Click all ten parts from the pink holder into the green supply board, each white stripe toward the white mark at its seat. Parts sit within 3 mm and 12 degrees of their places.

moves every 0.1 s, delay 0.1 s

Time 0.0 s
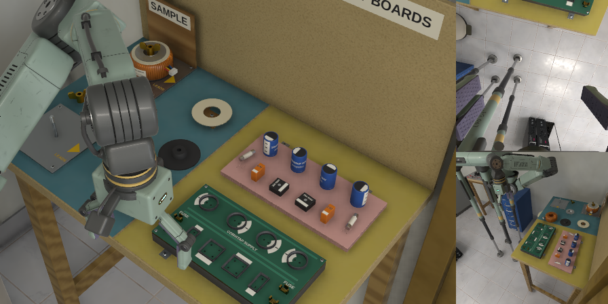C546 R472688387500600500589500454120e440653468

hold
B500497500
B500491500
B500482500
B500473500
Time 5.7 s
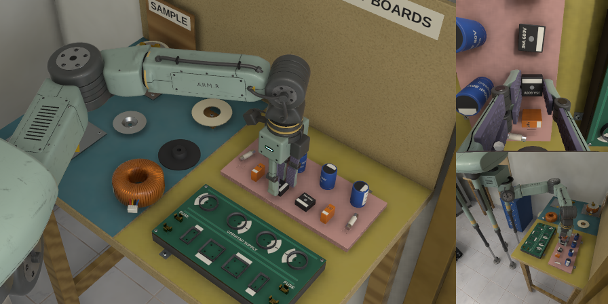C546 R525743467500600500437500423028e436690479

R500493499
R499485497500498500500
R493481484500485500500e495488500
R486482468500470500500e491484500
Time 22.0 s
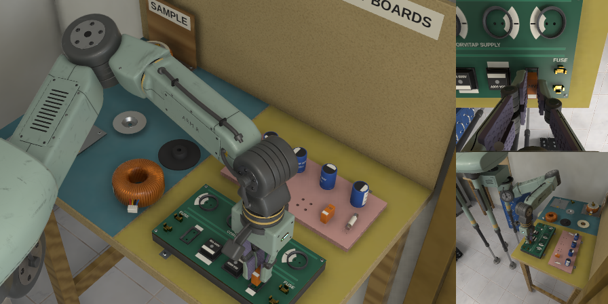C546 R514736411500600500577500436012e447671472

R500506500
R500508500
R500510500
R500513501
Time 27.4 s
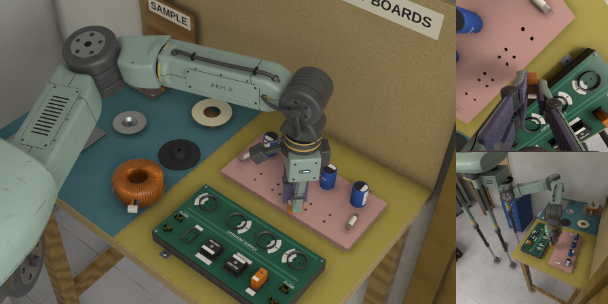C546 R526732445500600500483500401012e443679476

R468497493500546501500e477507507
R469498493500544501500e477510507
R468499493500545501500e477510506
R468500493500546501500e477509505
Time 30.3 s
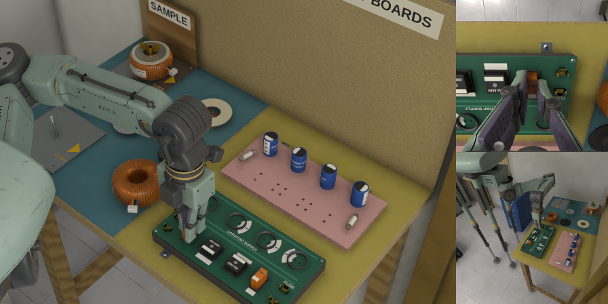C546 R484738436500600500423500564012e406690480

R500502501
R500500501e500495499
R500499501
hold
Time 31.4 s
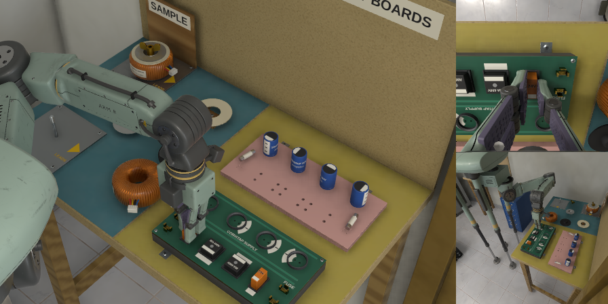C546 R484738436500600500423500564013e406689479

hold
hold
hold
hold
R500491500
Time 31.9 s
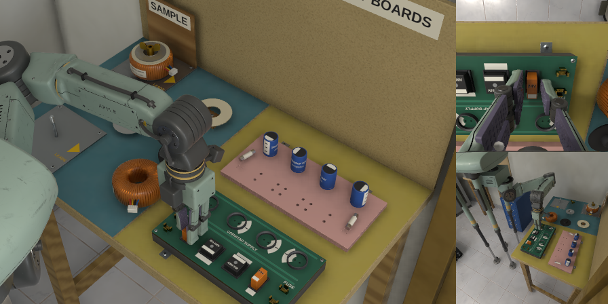C546 R484738436500600500423500564023e406689479

R502483504
R510484520500502500500e501492499
R519490537500504501500e499482498
R524495548500505501500e502483498
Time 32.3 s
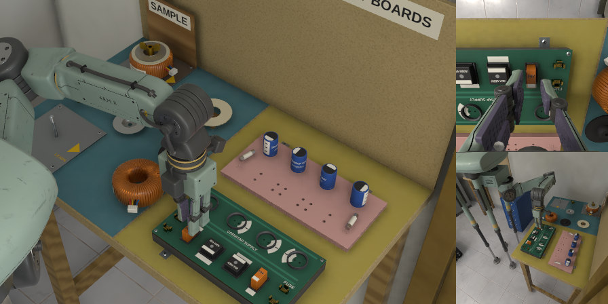C546 R486732441500600500424500565023e406685479

R524497549500506500500e506495500
R524500549500506499500e509505502
R525503550500506499500e513504502
R525505549501505500500
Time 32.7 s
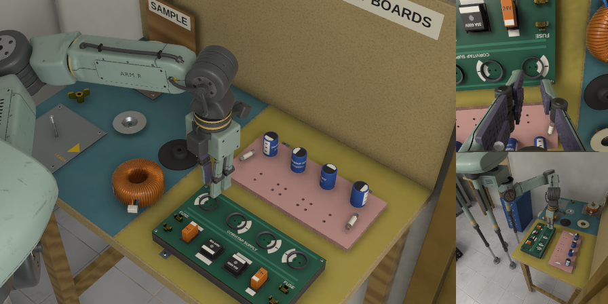C546 R496731462500600499430500571023e410684479

R525506549501505500500
R523510546501505499500
R521514542501505499500e518506501
R516516530501504500500
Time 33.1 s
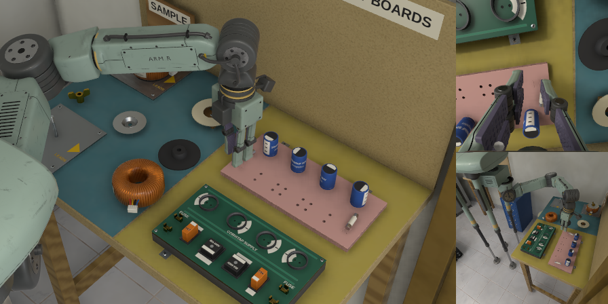C546 R507735484500600499436500577023e418687480

R509515518
R504510507501501499500
hold
R500500500
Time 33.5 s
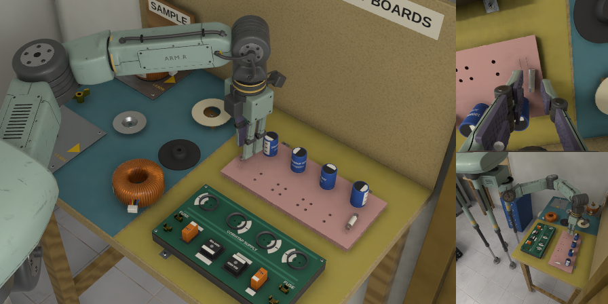C546 R510739489500600500438500578023e421689480

hold
R500501500
R501505500
R501509500
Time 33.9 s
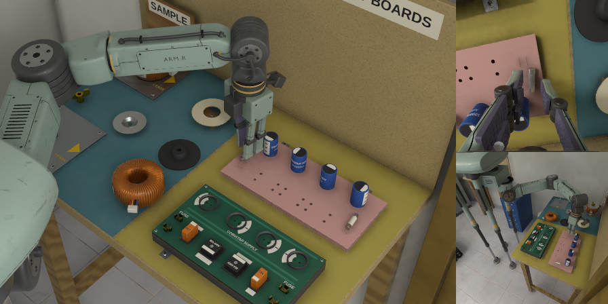C546 R510740489500600500438500578023e421689480

R501511500
R500511500
R500508500
R500504500
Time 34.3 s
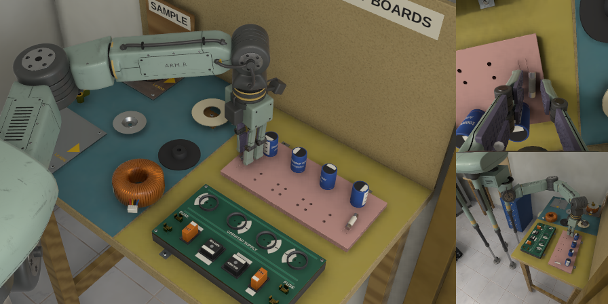C546 R510744489500600500438500578023e421692481

hold
hold
R500500500500500500477
hold
hold
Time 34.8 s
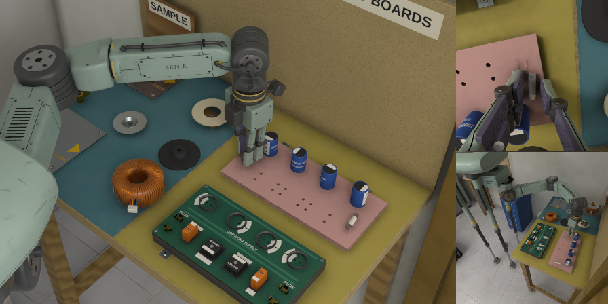C546 R510745489500600500438500578019e421692481

hold
hold
hold
hold
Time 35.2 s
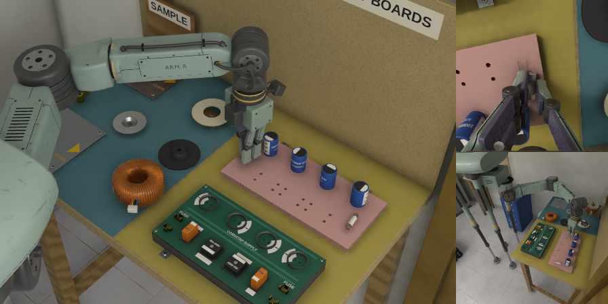C546 R510745489500600500438500578009e421692481

hold
hold
hold
hold
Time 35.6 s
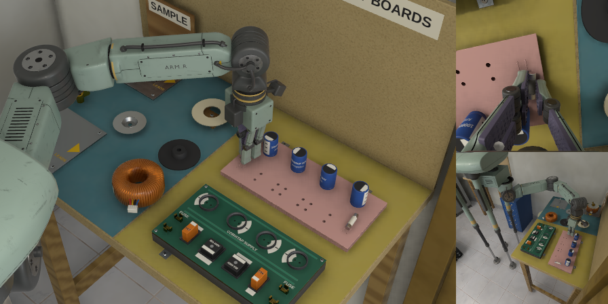C546 R510745489500600500438500578009e421692481

hold
R500493500
R498485498
R487482484498498498500e483491499
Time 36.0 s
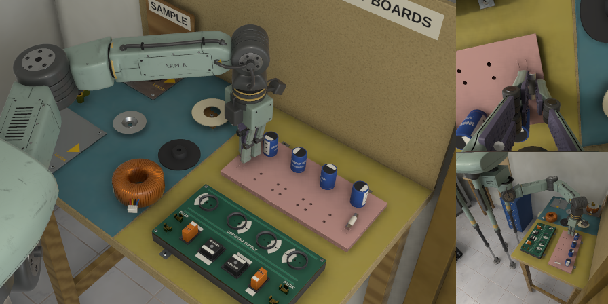C546 R510742489500600500438500578009e420691480

R475484469495496496500e466496499
R469487461493495494500e458505498
R469491460492494494500e457509496
R468496459492495495500
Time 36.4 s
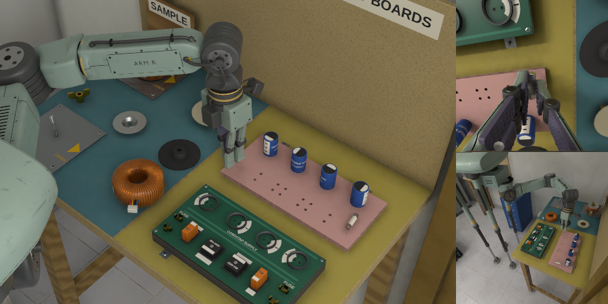C546 R498736474508599493433511573009e404691479

R467497458492495494500
R468498458492495494500e458517490
R468500459492495494500e458515486
R468501459493495494500
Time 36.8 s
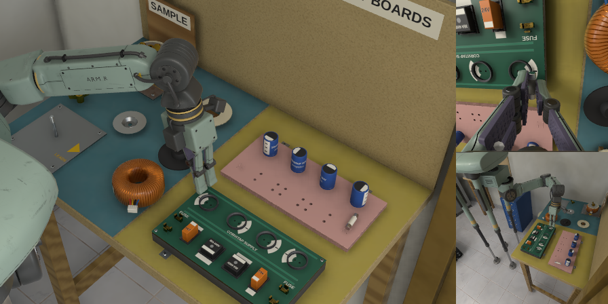C546 R485735457518597484429524566009e386698475

R470502462494495494500
R478504471495496496500
R486505481496498497500
R493504490
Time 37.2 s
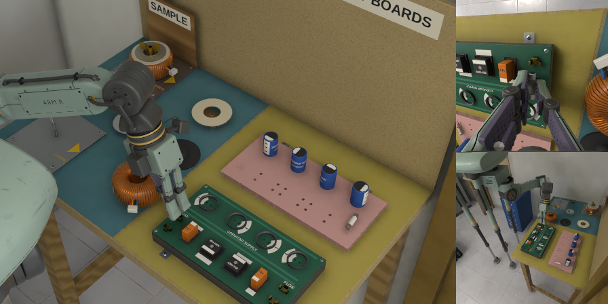C546 R475736444526594479428533560009e374705468

hold
hold
hold
R500502500e500498500
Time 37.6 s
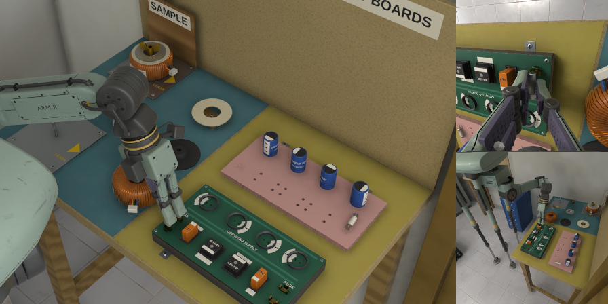C546 R475737443526594479428534560009e373706468

R500505500500499500500e499500499
R500506500e497501498
R500506500
R500507500
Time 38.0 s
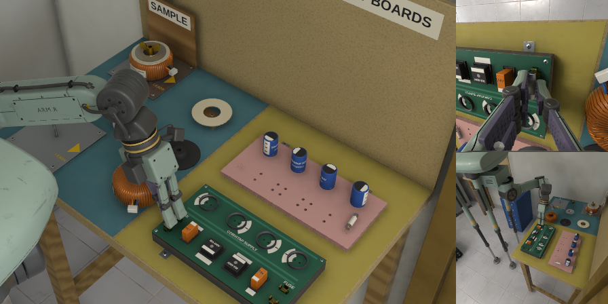C546 R475739443527594479427534560009e372706467

R500509500
R500511500
R500512500
R500510500
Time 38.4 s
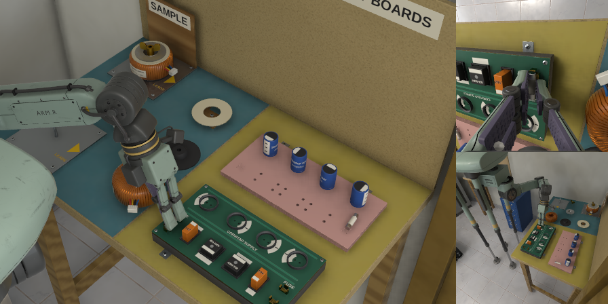C546 R475740443528594478428535559009e372708467

R500509500
R500505500
R500501500
R500499500
hold
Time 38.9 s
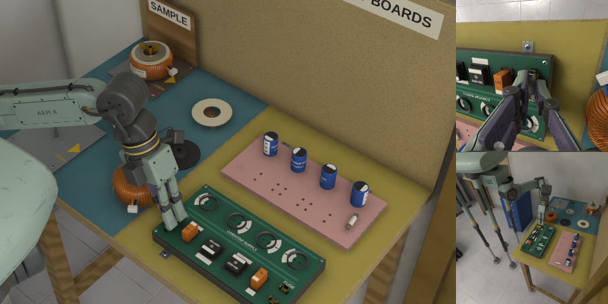C546 R475740443527594479427534560009e372708467

R500498500
hold
hold
R500500500
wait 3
R500500500500500500510
R500500500500500500509
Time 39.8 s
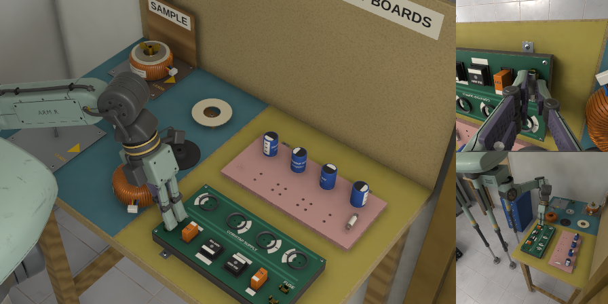C546 R475740443526594479427534560010e372707467

hold
hold
hold
hold
R500491500
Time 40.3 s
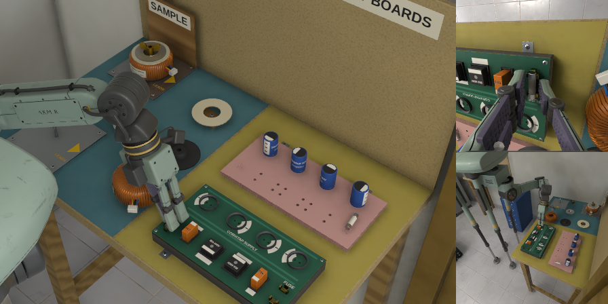C546 R475740443526594479427534560018e372707467

R503482500500500500504
R522480501501499502500
R543483501503498504500e554467527
R555488501504498506500e568462527
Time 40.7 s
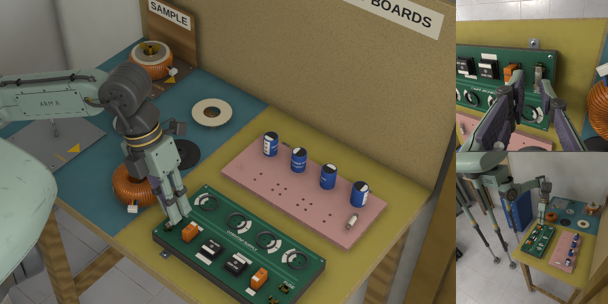C546 R480733444525595480426532559022e384699474

R557492502504498505500e568468520
R555495502504498504500
R555497502505498504500
R554500502505498505500e564482501
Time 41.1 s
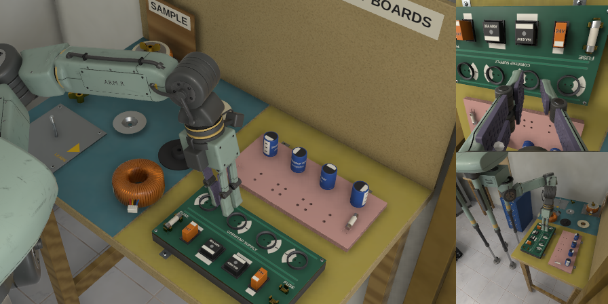C546 R507730445516598487422521559022e413688480

R557501502504497505500e565483496
R555503502504497505500e563486491
R554504503504498504500e560489487
R555506503505498504500
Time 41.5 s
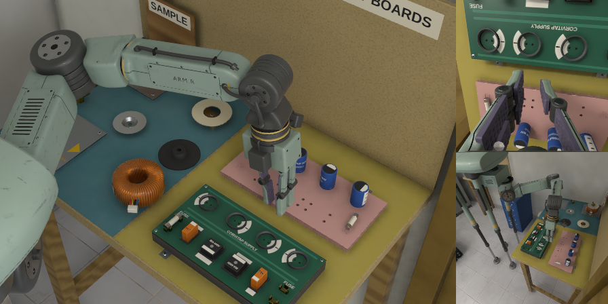C546 R528730445509599492419512557022e440681477

R555508503505498504500
R551512502504498505500
R547516502504498504500e549503475
R534519502503498503500
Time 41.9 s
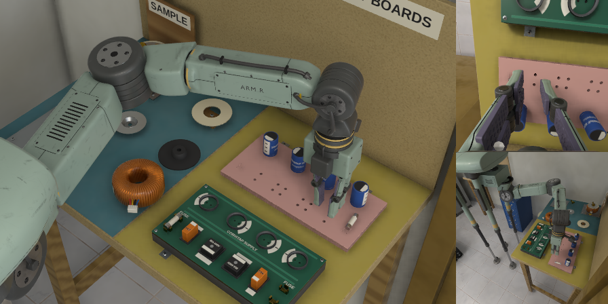C546 R550734446502600498417503555022e464682467

R520518502502499501500
R508512502
hold
hold
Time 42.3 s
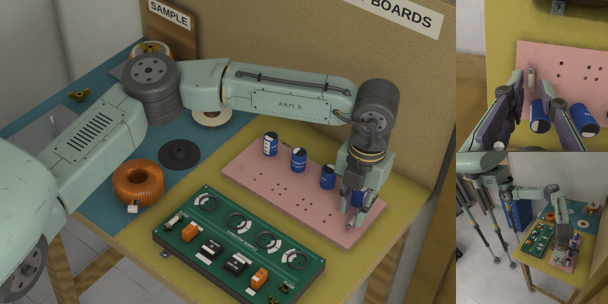C546 R558740447500600500416500554022e470684464

hold
R500505500
R500509500500501500500
R500512500
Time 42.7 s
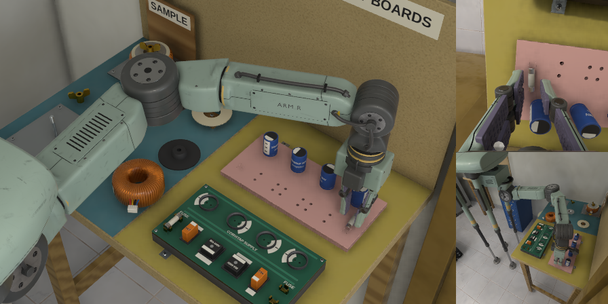C546 R558741447500600500416500555022e469685464

R500511500
R500508500
R500504500
hold
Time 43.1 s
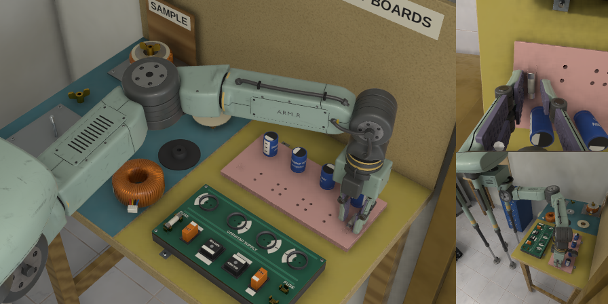C546 R558745447500600500417500555022e469687465

hold
R500500500500500500478
hold
hold
hold
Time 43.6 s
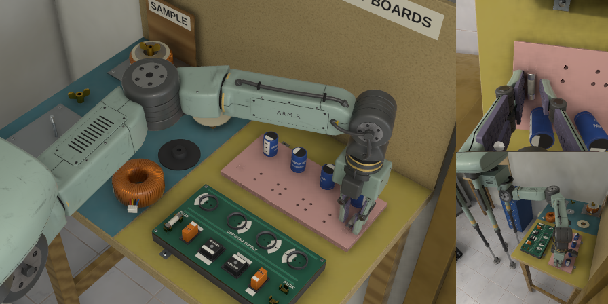C546 R558745447500600500417500555011e469687465

hold
hold
hold
hold
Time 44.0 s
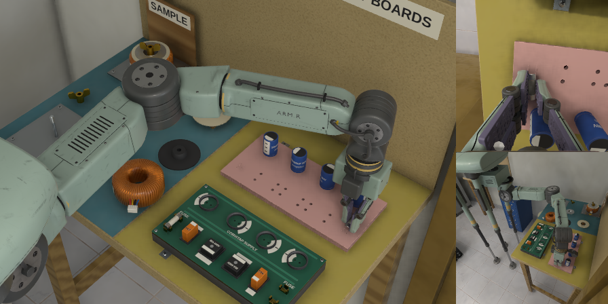C546 R558745447500600500417500555009e469687465

hold
hold
hold
hold
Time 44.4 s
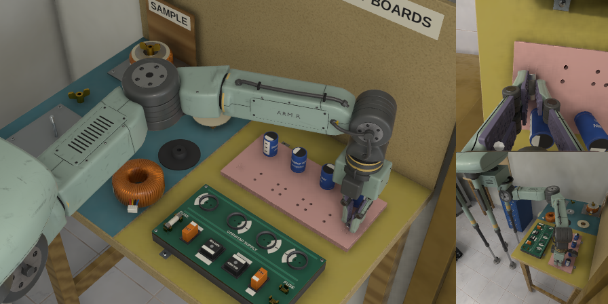C546 R558745447500600500417500555009e469687465

R500493500
R498485497e497490500
R488482485498501497500e485490508
R476485473496502494500e475493515
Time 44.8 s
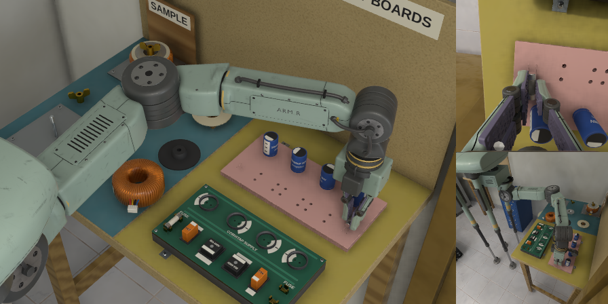C546 R556740444502600499417502556009e467684466

R468488466495503493500e468497518
R466491463494503493500e468502517
R466495463494503493500e470506515
R466497463494503494500e472507513
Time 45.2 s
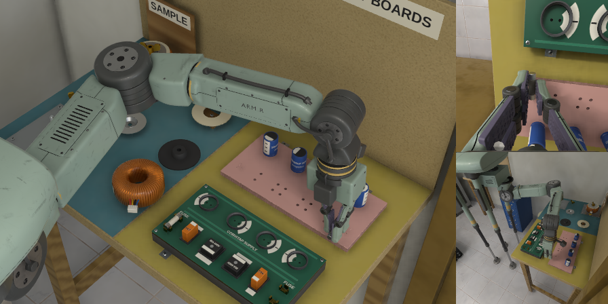C546 R542736429513599492420515558009e453684473

R466498462493503494500e472508512
R466499461493503493500
R467501463494503493500
R470502467494502494500
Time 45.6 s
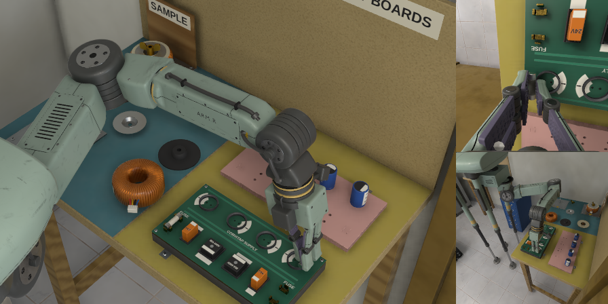C546 R530735415521597485424526560009e443688477

R476504474495502496500e484508505
R485505483497502498500e491505503
R493504492498501499500
hold
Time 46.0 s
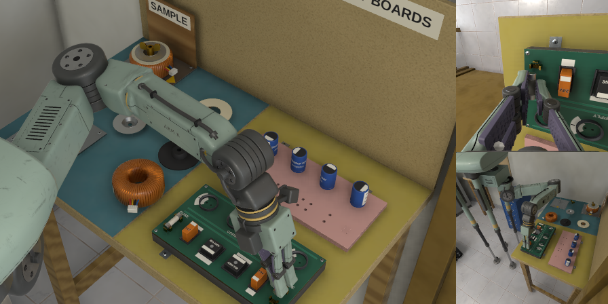C546 R521737405526594479427534560009e438691478

R500500500
hold
hold
R500502500
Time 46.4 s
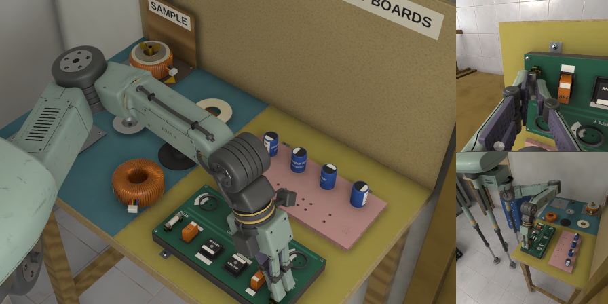C546 R521737405526594478427534560009e438691478

R500504499499501501500
R500506499
R500506500
R500507500
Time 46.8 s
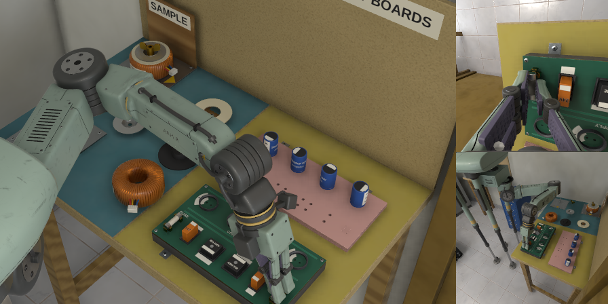C546 R521739405526594477428534560009e438692478

R500509500
R500511500
R500512500
R500511500501500501500
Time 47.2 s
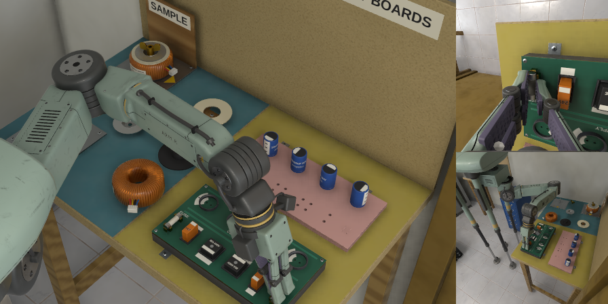C546 R521740405527593477428536560009e438694479

R500510500
R500506500
R500502500
R500500500
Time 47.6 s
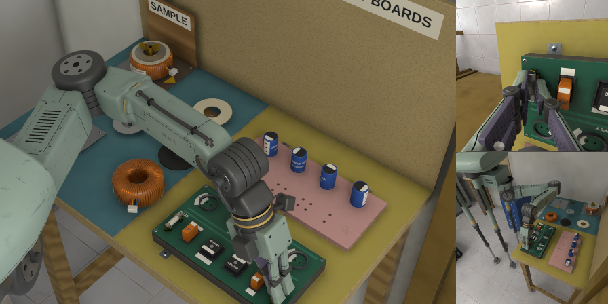C546 R521740405527594478428535560009e438693479

R500499500
hold
hold
R500499500499500501510
R500499500499500501509
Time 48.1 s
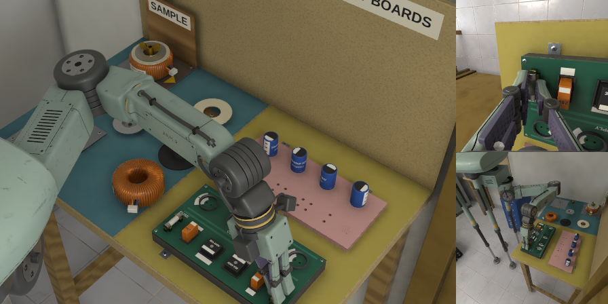C546 R521740405526594478428534560009e438693478

R500499500500500500500
hold
hold
hold
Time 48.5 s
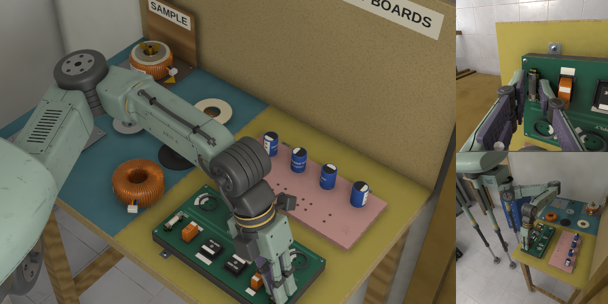C546 R521740405526594478428534560018e438693478

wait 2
R500491500
R501481503500500501525e501488499
R507472516502500502500e502481498
R514469531503500503500e501481498
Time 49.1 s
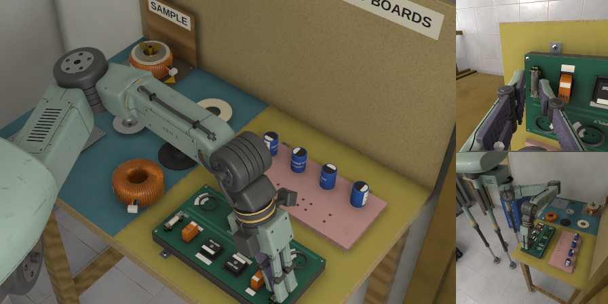C546 R522733408525595479427533560022e439689478

R519473543504500505500e504482497
R521480549505500506500e507484496
R522488550505500506500e511487495
R523492552506500506500e512490495
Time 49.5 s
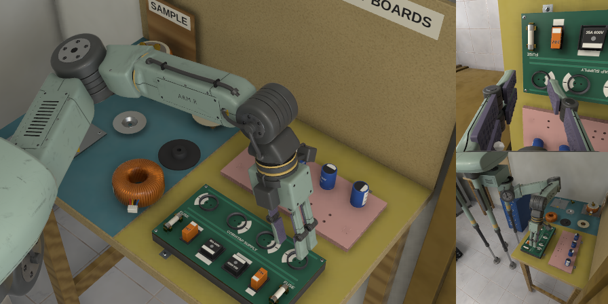C546 R531723427517597484425523562043e441682477

R523496552506500506500e515491494
R522499552506500506500e517492493
R523502553507500506500e520494492
R522505552507499505500e523496491
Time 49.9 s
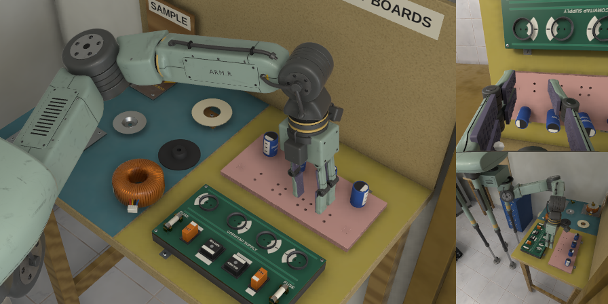C546 R539722447509599491424513563043e449679474

R522510551506499505500e523497490
R520515547506500505500
R515518534505500504500
R508518519
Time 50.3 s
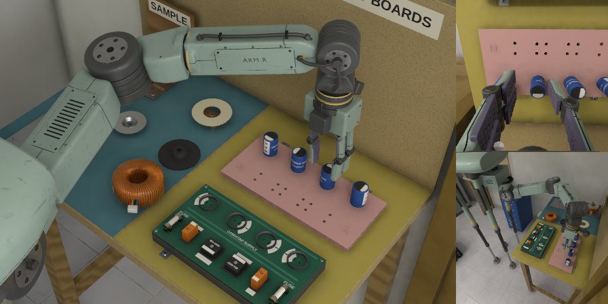C546 R548727468500600498423501564043e459680470

R503512509502500500500
hold
R501501500
hold
